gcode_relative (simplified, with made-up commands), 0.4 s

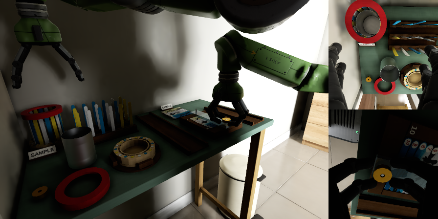R 329 -25 34, 2 -7 -100, 95 32 0, 22, tips 19 -20 130, 18 18 130, -18 17 131, -18 -18 130. L 554 458 223, 17 0 -98, 1 -100 0, 126, tips 18 74 146, 18 -74 147, -18 -74 147, -18 74 147. Base. Camera -18 440 280, 81 -50 -33, -54 -84 -4

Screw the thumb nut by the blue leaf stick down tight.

T1 G91 G1 X-0.5 Y0.7 Z0.2 A0.8 B0.4 C50.6 S18.6
T1 M100 (thumb) 0.0 1.4 0.1
